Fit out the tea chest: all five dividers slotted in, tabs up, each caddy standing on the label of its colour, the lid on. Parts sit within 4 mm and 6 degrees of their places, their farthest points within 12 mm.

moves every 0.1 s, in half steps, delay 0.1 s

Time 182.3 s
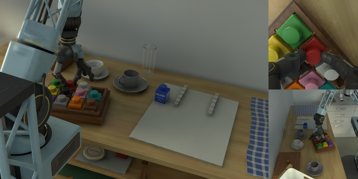C532 R444691564500600500578500563027t500474675i530595676m500524678r470595676e467531497

Rm500501500
Rt500499500
R500502500t500499500m500501500
R500498500t500498500m500501500
R502484499t500496500m500503500
R508466499t500497500m500502500
R535448502t500495500i500505498m500505500r500505497
R568444504i500517491r500516491
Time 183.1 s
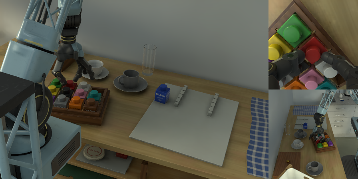C532 R445687564500600500578500563034t500470675i530595676m500528678r470595676e468528493

R601456506500504500500t500496500i500520489r500517491
R620472505500508500500i500519488r500521487
R626486505500514500500i500514490m500501500r500516489e554506473
R629492506500516500500i500509492r500511491
R631498505500518500500r500506495
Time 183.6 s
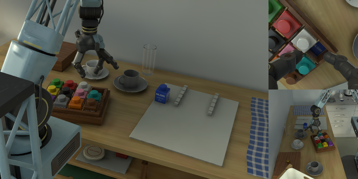C532 R472679566500600500582500558042t500466675i530621661m500531678r470621661e480527484

R629500506500520500500i500504496
R626502505500520500500i500505496r500504496
R629500506499518498500r500502498e548522492
R629500506501518497500i500505496e551524493
R629500506501518497500i500502498r500503497e550526496
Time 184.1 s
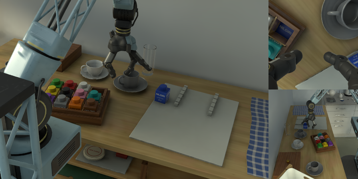C532 R505678567500600500590500544042t500466675i530624658m500532678r470622659e492533482

R626502505502516499500e551530498
R626504505500512500500e551534500
R620506505i500502498e551538500
R609508505501502497500e548538501
R581512505i500503497
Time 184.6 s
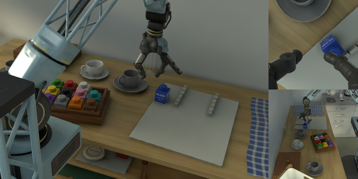C532 R537679568499600500594501534042t500466675i530623659m500532678r470622659e506542481

R553514503
R522510502
R506504500
hold
hold
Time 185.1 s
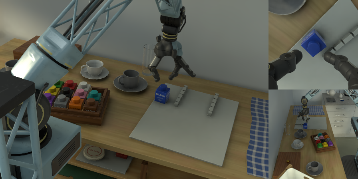C532 R546682569500600501594500534042t500466675i530622659m500532678r470622659e509545482

hold
R500512500500502500500
R501526502
R501540502
R499542503t500501500i500502498m500499500r500502498
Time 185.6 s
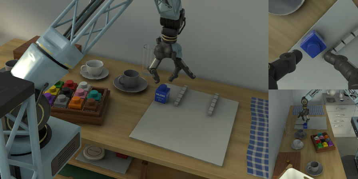C532 R546686569500600501594500533042t500466675i530622659m500532678r470622659e510547484

R497538499t500504501m500496501
R499528498t500508500m500492500
R501516497t500510500i500503497m500490500r500503497
Rt500503499i500503498m500495498r500503497
Rt500505498i500499500m500491497r500499500
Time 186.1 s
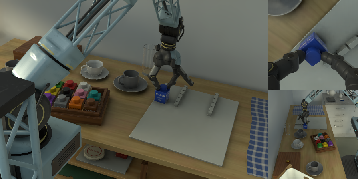C532 R546692569500600501594500533028t500473676i530622660m500525678r470621660e511550486

Rt500508497i500495504m500485495r500496503
Rt500510497i500492506m500485495r500494505
R500496500t500511497i500492506m500485495r500495504
R500480500i500492506r500496503
R498458501i500492505r500496502e492480484
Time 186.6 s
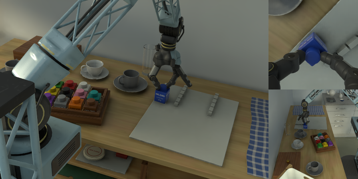C532 R546691569500600501594500533026t500474675i530613666m500523677r470612668e511549485

R487424499i500492505r500497502e479462474
R473400496i500492505r500498501e464446467
R438398494500498500500i500492505r500495503e446436465
R404418490498492501500i500492505r500495503e437436469
R379446487498482501500e436442473
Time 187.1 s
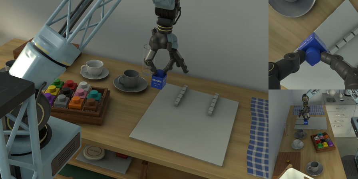C532 R535670568501600501594499535026t500474675i530601674m500523677r470605672e501536477

R368466486498476501500i500497501r500496502e440450478
R365484483498472501500e447458484
R364494486499470503500
R363500484499470503500i500497501r500497501
R366502485501474502500
